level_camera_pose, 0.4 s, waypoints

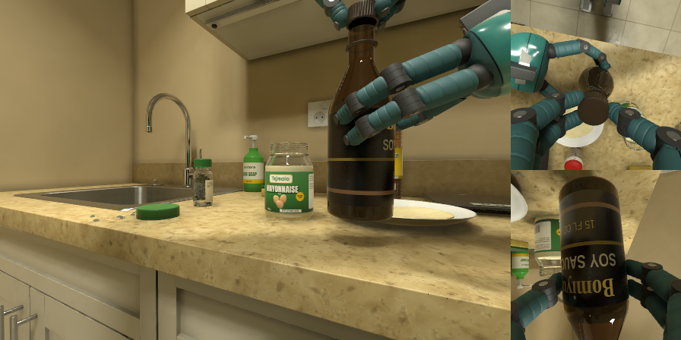R 117 -41 256, -71 40 58, -63 0 -78, 56, tips 0 -38 145, 12 34 146, -12 36 146. L 111 -165 256, 0 100 -1, -94 0 35, 21, tips 0 18 144, 12 -19 146, -12 -19 146. Camera 86, 0 1 100, 100 0 0
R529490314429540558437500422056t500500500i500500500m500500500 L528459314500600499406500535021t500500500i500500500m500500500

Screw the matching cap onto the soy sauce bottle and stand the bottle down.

R529489314429540558437500422041t500530491i500476494m500475494 L528461315500600500419500559006t500474487i500523490m500521491
